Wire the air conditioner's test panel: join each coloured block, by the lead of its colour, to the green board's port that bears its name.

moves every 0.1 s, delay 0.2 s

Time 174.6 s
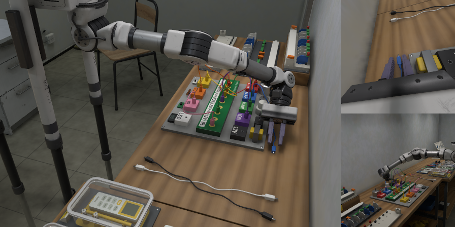C533 R583666450477558422404501529022e518593476

R500502500
hold
hold
R500502500500500500478
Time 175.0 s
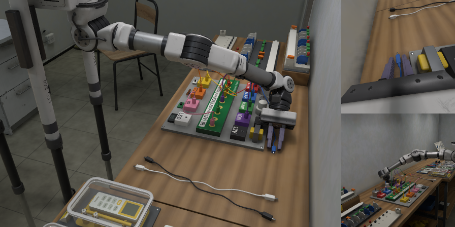C533 R583669450477558422404501529021e518596477

hold
hold
hold
hold
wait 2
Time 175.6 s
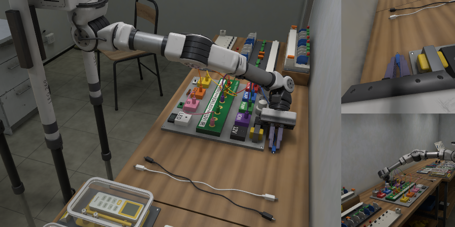C533 R583669450477558422404501529011e518596477

hold
R500488500501500500500
R500473500
R500457499502498499500
R500450500504495499500
R500448501507491499500
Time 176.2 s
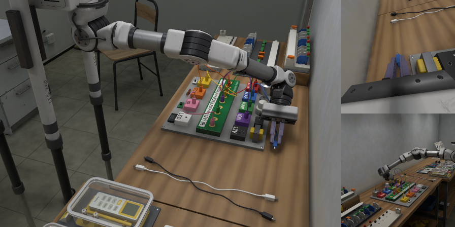C533 R584661450477559422404500528011e518591475

R501454504511487499500
R502470512514482499500
R502486521517479500500
R502497529518477501500
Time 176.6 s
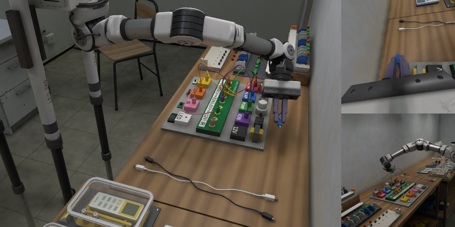C533 R584640452491568427401500512011e511572465

R503501534518477502500
R504501539518478504500
R504501543517478505500
R504501546516478506500
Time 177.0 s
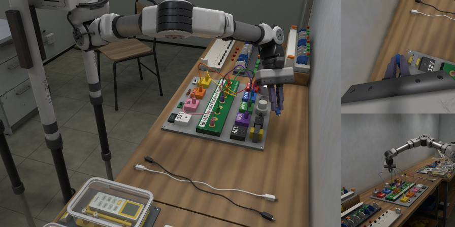C533 R585639465511585448402500478011e503564455

R504501546515479508500
R504501547515479509500
R503501546514479510500
R503500546513479511500
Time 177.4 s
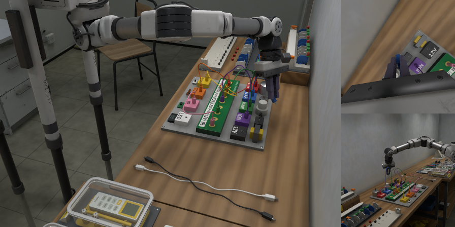C533 R587639484515595474415499448011e502566453

R503500546512479512500
R501501546511479512500
R499501546510479513500
R497500545509479514500
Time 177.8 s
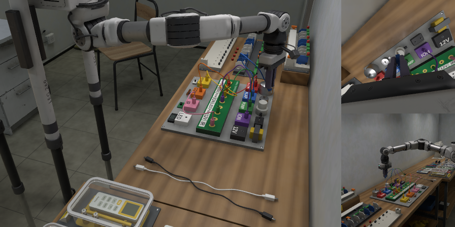C533 R588639502506600493432499426011e508573459

R495499545507479514500
R490499543506479515500
R485500542505479515500
R480500540504479516500
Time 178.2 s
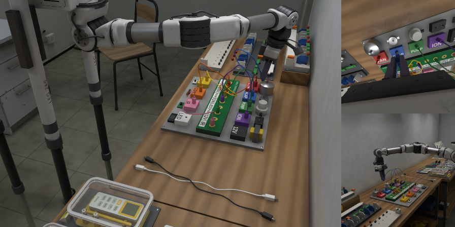C533 R587639524482598506463499407011e517579474

R476499538502479516500
R472499537501480516500
R470502535500481515500e504503543
R472509530499483513500e502500540
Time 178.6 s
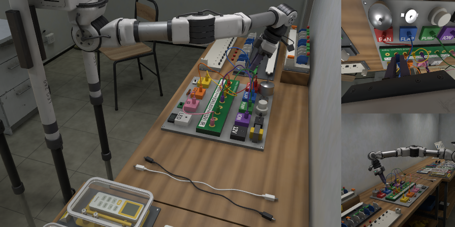C533 R578638541458591502494499400011e523584494

R477515524498486511500
R486520514499492506500
R495521505500497502500
R500513499
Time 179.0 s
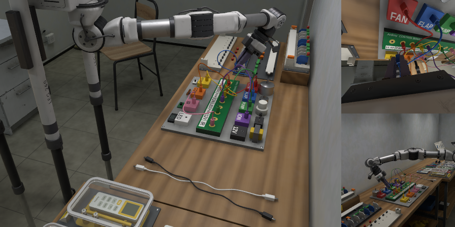C533 R567643553443582489517499402011e523586511

hold
hold
hold
hold
R500510500
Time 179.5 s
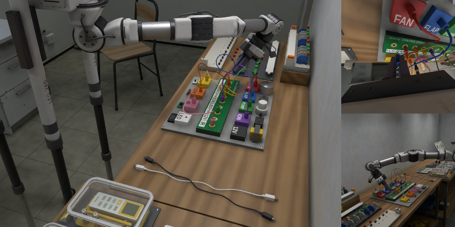C533 R566648553443582489518499402011e524590513

R500520500
R499520501
R499513501
R497506503
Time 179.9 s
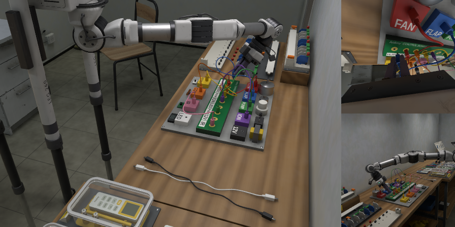C533 R566652553443581489518499402011e523592513

R494502504
R494501504
R497501502
R499501501
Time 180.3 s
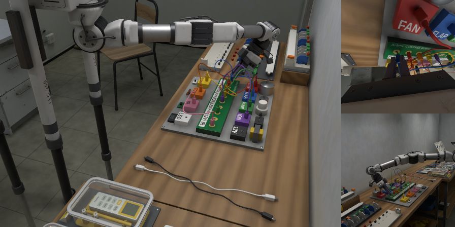C533 R565656555443582489518499402011e524593513

R499502501
hold
R500502500
R500504499
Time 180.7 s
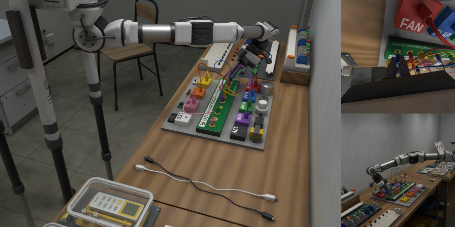C533 R564656555443582489518499402011e524593512

R500506500
R500507500
R500510500
R500513500
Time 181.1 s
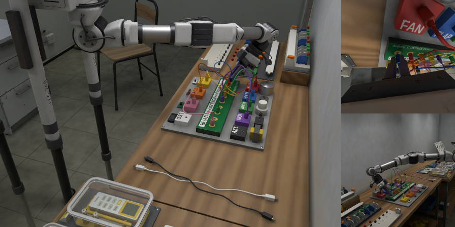C533 R564657555443581489518499402011e524594512

R500514500
R500513501
hold
hold
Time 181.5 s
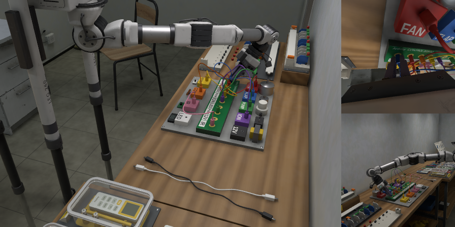C533 R564659555442581489518499402011e523596514

R500504500
R500499500
R500498500
hold
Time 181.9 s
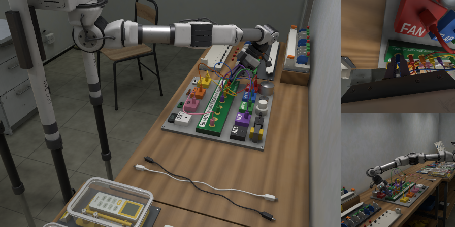C533 R564659555443581489518499402011e523596514

hold
hold
R500498501500500500511
hold
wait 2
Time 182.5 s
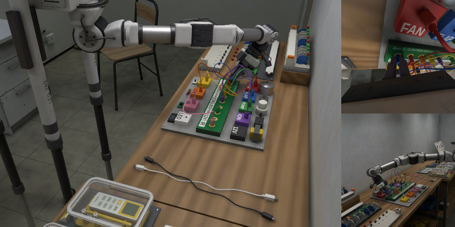C533 R564659555443582489518499402011e524595512

hold
hold
R503494500
R509482501
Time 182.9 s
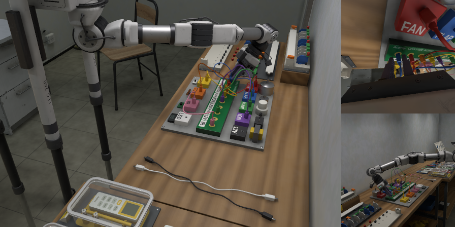C533 R564658555443582489518499402022e523595513

R512469502
R511460502500499500500e497480521
R509454499500498499500e496466515
R502449493501496497500e498454493
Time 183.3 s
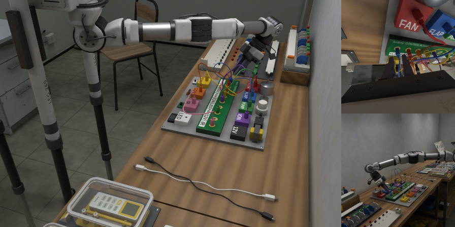C533 R568649556443582489518499402022e523592517

R494450485501493496500
R487460476502488493500
R482474471504485491500
R479486465506482490500e484461437
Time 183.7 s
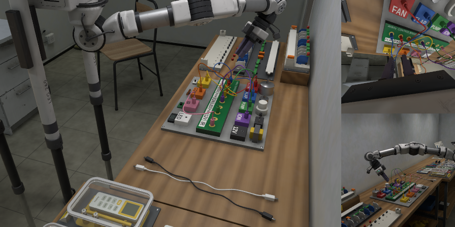C533 R567628552449585485527499404022e522574514

R477496462507480489500e479469435
R475500461508479489500e475479433
R475501461508479489500e475498430
R476501462509479490500e474514429
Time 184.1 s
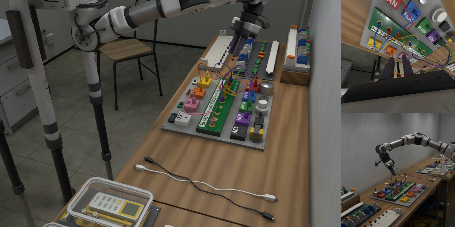C533 R558623537469593481552500415022e515557488

R476500462511479491500e468515433
R476500462512479492500e460510438
R476500463512479493500e456511443
R476500463512479494500
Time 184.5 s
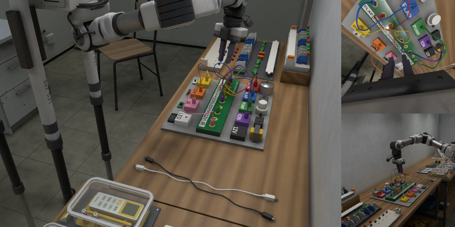C533 R547623520489599488576500435022e502559458

R476501462513479494500
R476500462513480495500
R475500462514480497500e443527462
R476500463514479498500e443529468
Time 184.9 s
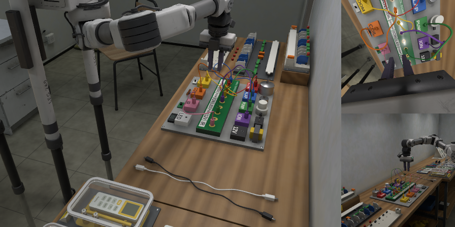C533 R537623504502600504593500462022e481565435

R476500463514479498500e446533475
R476500462514479499500
R476500462515479501500
R475500462515479502500
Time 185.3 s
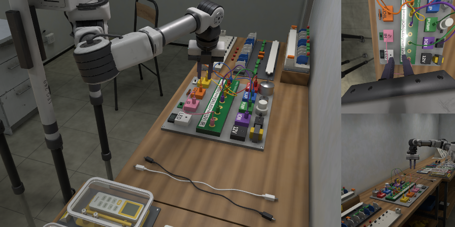C533 R526623487501597525600501492022e457578421

R475500462514478503500
R475500461514478504500e479515498
R475501461514478505500e483492498
R475500460513478506500
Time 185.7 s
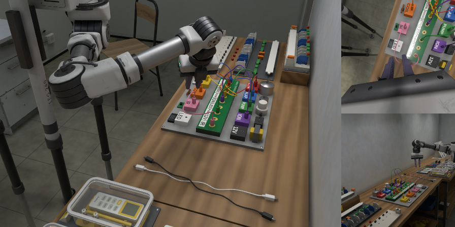C533 R517623473491590542598501520022e441593417

R475499460512479507500
R474501460512478509500
R474501459512478510500e507438504
R475506460511479510500e513422507
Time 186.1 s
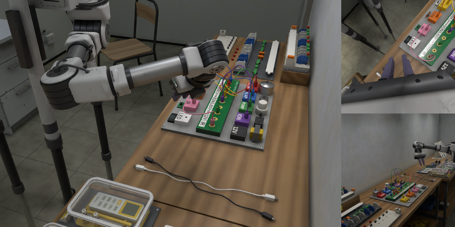C533 R504623454465577554585501553022e436593417

R475513460509480509500e523435512
R481531469507483508500e526475508
R487546478505488506500e522509501
R492555488503492504500e520520499
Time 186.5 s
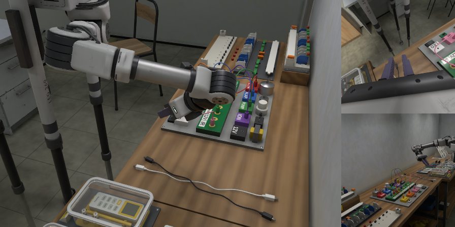C533 R493627438440562550565501576022e441570419

R495556494501495502500e519521499
R498545497e513520499
R499531499e507516499
R500516500
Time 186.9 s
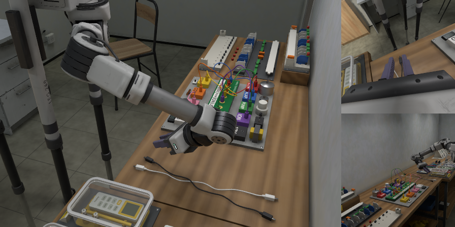C533 R490650433432556547557501582022e450576419

hold
hold
hold
R496504503
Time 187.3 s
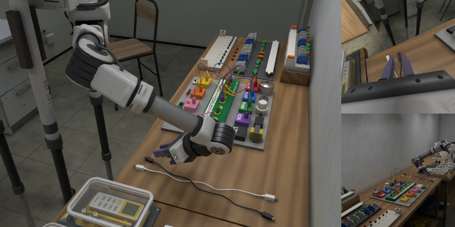C533 R490656432432557546557501582022e452581419

R491509506500501499500
R486512509
R483514511500501499500
R486518509500501499500
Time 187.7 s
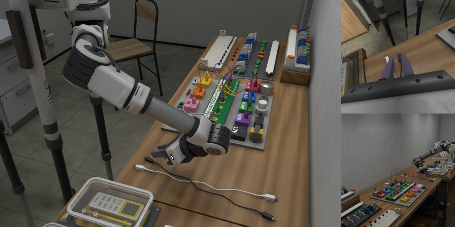C533 R488658434433557547557501582022e450581419

R491522506500501499500
R496519503
R499513501
R500507500
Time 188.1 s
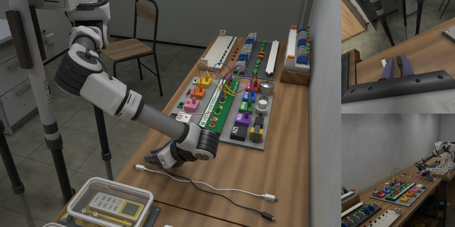C533 R482666437434558548558500581022e445584418

hold
hold
R500501500500500499478
hold
hold
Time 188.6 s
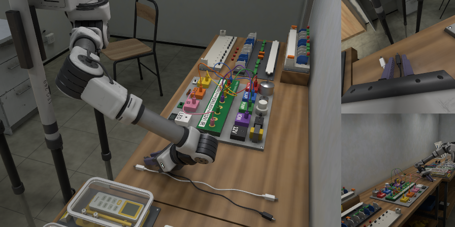C533 R482669437434558548558500581022e446587418

hold
hold
hold
hold
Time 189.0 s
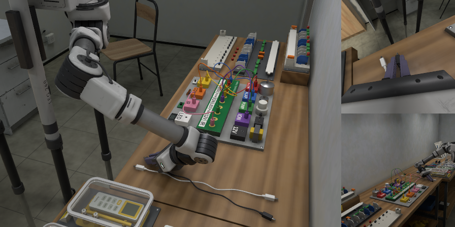C533 R482669437434558547558500581011e445586417

hold
R501488501
R501474500e496480501
R502459499499502499500e493470502
R505454499498504499500e490469503
R514464497496511496500e488475503
